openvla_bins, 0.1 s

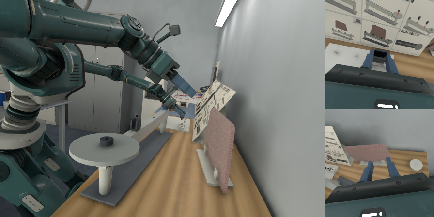R 68 -48 502, 73 62 30, 18 24 -95, 37. L 116 33 1069, 74 67 -1, -19 20 -96, 31. Base. Camera 337, 11 -97 -22

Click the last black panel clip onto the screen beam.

128 128 128 128 128 128 86 123 118 115 128 131 129 1 128 128 128
